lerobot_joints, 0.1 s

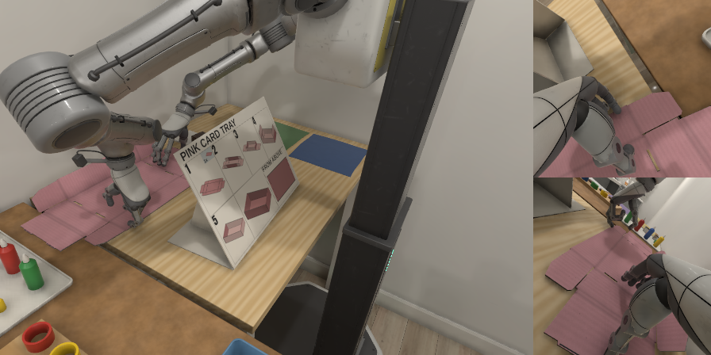R joints 53 24 -82 71 108 -31 -65, 566 28 22, -1 16 -99, -7 98 16, 104, tips 8 -17 129, 25 112 135, 7 112 135, -11 113 131. L joints 32 60 -77 110 56 -65 -113, 458 341 32, 50 4 -86, 86 8 50, 36, tips 13 -15 126, 16 -87 128, 7 -47 80, -11 -44 71. Torso joints 941. Base. Camera -196 785 630, 40 -74 -54, -86 -51 7
{"right_j1.pos": 52.6, "right_j2.pos": 24.3, "right_j3.pos": -82.4, "right_j4.pos": 71.1, "right_j5.pos": 108.1, "right_j6.pos": -31.4, "right_j7.pos": -64.7, "right_grip.pos": 100, "right_thumb_x.pos": 7.9, "right_thumb_y.pos": -17.5, "right_thumb_z.pos": 128.9, "right_index_x.pos": 24.9, "right_index_y.pos": 112.3, "right_index_z.pos": 134.9, "right_middle_x.pos": 6.7, "right_middle_y.pos": 112.4, "right_middle_z.pos": 135.4, "right_ring_x.pos": -11.3, "right_ring_y.pos": 113.3, "right_ring_z.pos": 131.3, "left_j1.pos": 32.3, "left_j2.pos": 60.1, "left_j3.pos": -77.3, "left_j4.pos": 110.1, "left_j5.pos": 55.5, "left_j6.pos": -64.8, "left_j7.pos": -112.8, "left_grip.pos": 35, "left_thumb_x.pos": 13.5, "left_thumb_y.pos": -14.8, "left_thumb_z.pos": 125.9, "left_index_x.pos": 16.4, "left_index_y.pos": -87.2, "left_index_z.pos": 127.7, "left_middle_x.pos": 6.8, "left_middle_y.pos": -46.8, "left_middle_z.pos": 79.8, "left_ring_x.pos": -11.1, "left_ring_y.pos": -43.7, "left_ring_z.pos": 71.2, "t1.pos": 941.1, "forward.pos": 0.0, "left.pos": 0.0, "turn_left.pos": 0.0}

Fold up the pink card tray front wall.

{"right_j1.pos": 52.7, "right_j2.pos": 24.7, "right_j3.pos": -82.1, "right_j4.pos": 71.9, "right_j5.pos": 108.2, "right_j6.pos": -31.4, "right_j7.pos": -64.5, "right_grip.pos": 100, "right_thumb_x.pos": 8.8, "right_thumb_y.pos": -14.3, "right_thumb_z.pos": 130.5, "right_index_x.pos": 24.9, "right_index_y.pos": 112.2, "right_index_z.pos": 134.9, "right_middle_x.pos": 6.8, "right_middle_y.pos": 112.4, "right_middle_z.pos": 135.4, "right_ring_x.pos": -11.4, "right_ring_y.pos": 113.0, "right_ring_z.pos": 131.4, "left_j1.pos": 32.1, "left_j2.pos": 60.6, "left_j3.pos": -77.3, "left_j4.pos": 110.8, "left_j5.pos": 55.4, "left_j6.pos": -64.8, "left_j7.pos": -112.6, "left_grip.pos": 35, "left_thumb_x.pos": 13.4, "left_thumb_y.pos": -14.2, "left_thumb_z.pos": 125.9, "left_index_x.pos": 15.9, "left_index_y.pos": -86.8, "left_index_z.pos": 127.9, "left_middle_x.pos": 6.8, "left_middle_y.pos": -47.2, "left_middle_z.pos": 79.6, "left_ring_x.pos": -11.1, "left_ring_y.pos": -43.7, "left_ring_z.pos": 71.3, "t1.pos": 941.0, "forward.pos": 0.1, "left.pos": 0.1, "turn_left.pos": 0.0}
